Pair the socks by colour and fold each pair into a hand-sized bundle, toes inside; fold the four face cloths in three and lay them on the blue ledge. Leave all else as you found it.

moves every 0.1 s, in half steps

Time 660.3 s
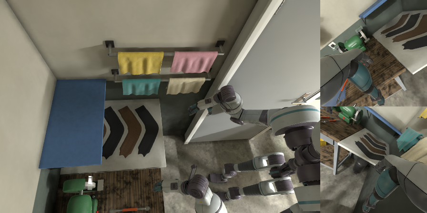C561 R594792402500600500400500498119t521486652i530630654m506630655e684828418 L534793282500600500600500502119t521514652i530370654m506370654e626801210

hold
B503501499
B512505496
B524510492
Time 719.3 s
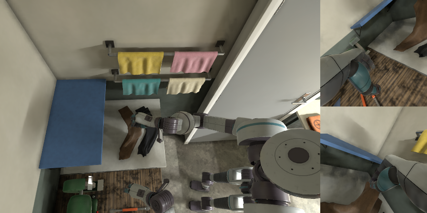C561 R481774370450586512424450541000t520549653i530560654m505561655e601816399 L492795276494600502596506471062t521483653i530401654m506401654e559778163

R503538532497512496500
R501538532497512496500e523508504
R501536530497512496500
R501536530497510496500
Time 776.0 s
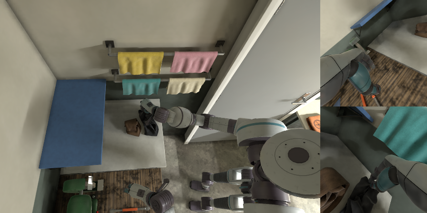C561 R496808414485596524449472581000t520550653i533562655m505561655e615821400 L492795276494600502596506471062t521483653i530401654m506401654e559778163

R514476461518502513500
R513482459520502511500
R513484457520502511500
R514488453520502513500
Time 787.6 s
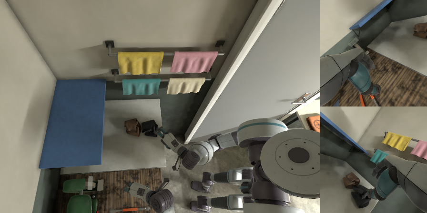C561 R525793358458575552453433558049t521523653i530593655m506593654e637839366 L492795278494600502595506469062t521483653i530401654m506401654e557778164

B489509459
B486511449
B484513440
B482514432
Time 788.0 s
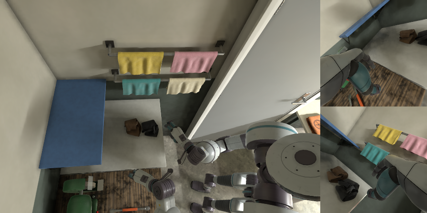C561 R541793370466575557461433564049t521523653i530593655m506593654e653839362 L497795296494600503590506456062t521483653i530401654m506401654e545778174

B481516426
B480517422
B479517420
B479517420
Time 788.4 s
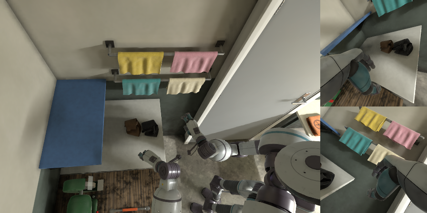C561 R569793384479575563477433571049t521523653i530593655m506593654e677839351 L510795322495600504578506437062t521483653i530401654m506401654e529778193

B480516422
B481516427
R498500500 B483514433
B484513440
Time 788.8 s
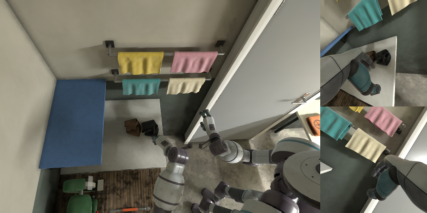C561 R599793392493575566493433574049t521523653i530593655m506593654e697839337 L528795344496600505562506422062t521483653i530401654m506401654e518778213

B487511449
B489508459
B492505471
B495503483
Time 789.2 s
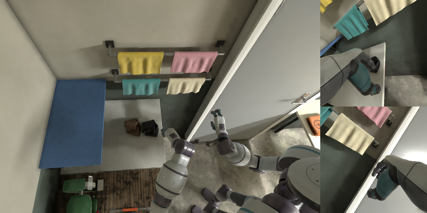C561 R616793393502574567502433574049t521523653i530593655m506593654e706839326 L540795354497600505552506415062t521483653i530401654m506401654e514778226

hold
hold
hold
hold
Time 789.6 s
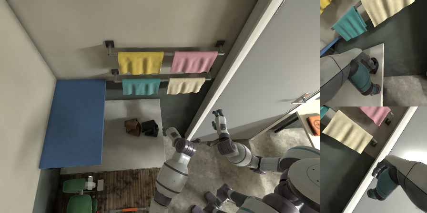C561 R618793393503574567503433574049t521523653i530593655m506593654e707839325 L541795355497600506551506414062t521483653i530401654m506401654e514778227

hold
hold
L498500500
R496500499 L496500501 B499498501
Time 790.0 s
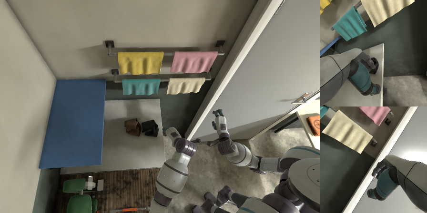C561 R618793393503574567503433574049t521523653i530593655m506593654e707839325 L541795355497600506551506414062t521483653i530401654m506401654e514778227

R494500499 L494500501 B498495503
R496500499500502500500 L492500501500502500500 B498493504
R496500499 L492498503 B497492505
R491500497500502500500 L488500504500502500500 B496490505
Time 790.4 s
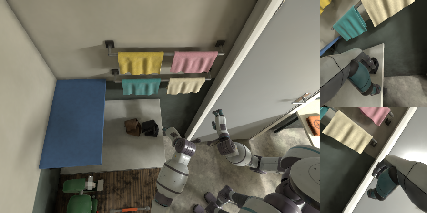C561 R618793393503574567503433574049t521523653i530593655m506593654e707839326 L540795355497600506551506414062t521483653i530401654m506401654e516777226

R487500496500502500500 L486500502500504500500 B496488506
R489500496500504500500 L484500503 B496487507
R489502496 L485500505500502500500 B495486508
R485502494500504500500 L483500505500502500500 B494486508
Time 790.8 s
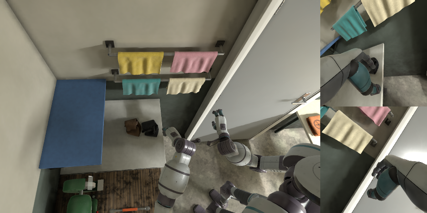C561 R618793393503574567503433574049t521523653i530593655m506593654e707839328 L541795356497600505551506414062t521483653i530401654m506401654e522776224

R485500494 L482498503500504500500 B494485508
R485498494500504500500 L480498501 B495485508
R485500494 L480502503500504500500 B495485508
R485500496500502500500 L481502505 B495485508
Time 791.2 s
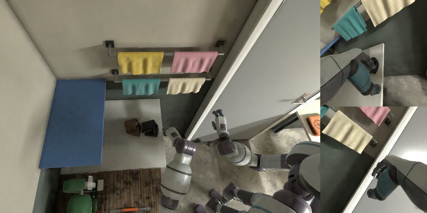C561 R618792393503574567503433574049t521523653i530593655m506593654e707839330 L541795355497600505551506414062t521483653i530401654m506401654e529775222

R485502496500504500500 L483502505500504500500 B494485508
R487500496e480498501 L484500503 B495486508
R489500494500502500500e484498503 L486500502502502500500 B495487507
R489498496500502500500 L486500502502502500500 B496489506
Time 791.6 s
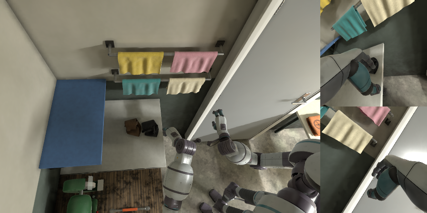C561 R618793393503574567503433574049t521523653i530593655m506593654e707839333 L541795355497600505551506414062t521483653i530401654m506401654e535774220

R489500498 L486500502500502500500 B496491505
R489500498500502500500 L488498502 B497492504
L492500501500502500500 B498494503
R496500499 L496500501 B499496502
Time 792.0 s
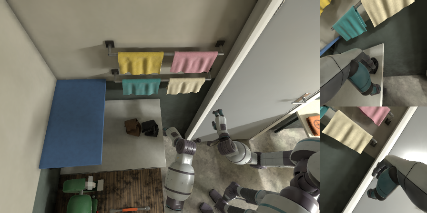C561 R618793393503574567503433574049t521523653i530593655m506593654e708839334 L541795356497600505551506414062t521483653i530401654m506401654e539774220

L496500501
R498500498
hold
hold
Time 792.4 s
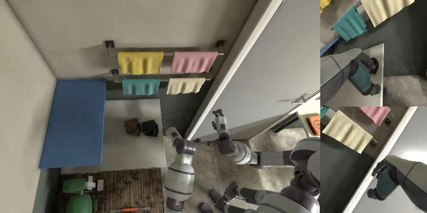C561 R618793393503574567503433574049t521523653i530593655m506593654e708839334 L541795356497600505551506414062t521483653i530401654m506401654e539774220

hold
L502498502
R496498501502498500500 L504496512504500501500t500496500i500504500m500504500
R492494499506496501500 L508490523509500505500t500495500i500505500m500505500
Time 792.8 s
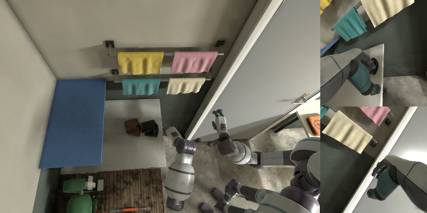C561 R618792393502574567502433574049t521523653i530593655m506593654e708839334 L541795357497600507551507414060t522482653i530402654m506402654e539774220

R488492500508492501500 L514486536513500508500t500495500i500505500m500505500
R486490502510490500500 L518480550516502511500t500498500i500501500m500501500
R483488505514488502500 L522476559520502513500t500492499i500505499m500502499
R479486506517486503500 L525472567525500514500t500499500i500501500m500501500
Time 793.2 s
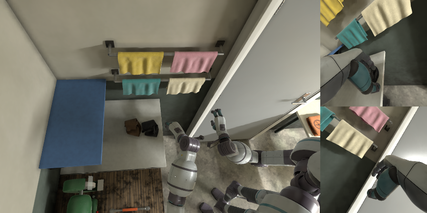C561 R614790394497568573498427568049t521523653i530593655m506593654e710839337 L544790367490598518549521415049t522477653i530407654m506406654e541778226

R479488506519484503500 L525474565527500516500t500497500i500502500m500502500
R481488507518484501500 L523476563527502516500t500502501i500498501m500500501
R483488507518484501500 L520480558527502516500e518532525
R483490507517484503500 L517484552529502515500t500502500e519532519
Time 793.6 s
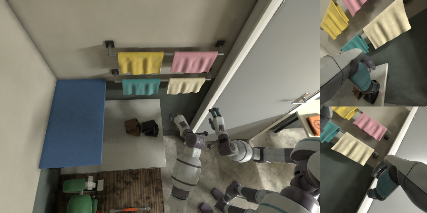C561 R610787395488558580492419558049t521523653i530593655m506593654e717837344 L549785381480591536545541421049t522476653i530407655m506407655e544785234

R485494509517486503500 L511490543529502517500
R486496511519486503500 L506494537527500516500
R486494511519488505500e535484541 L501496532529500515500
R488498510517490505500 L499498531529502515500
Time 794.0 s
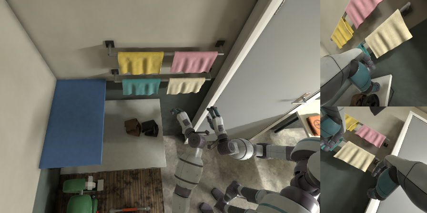C561 R606785397480548585489412547049t521523653i530593655m506593654e723835352 L550782389472581551540558429050t521477653i530407655m506407655e549793236

R490498512517490505500 L501502528529502515500
R488498512519490505500 L500502526529502515500
R488498514519492507500 L500502526529502515500
R490498516517492507500 L498502525527500516500e552556506
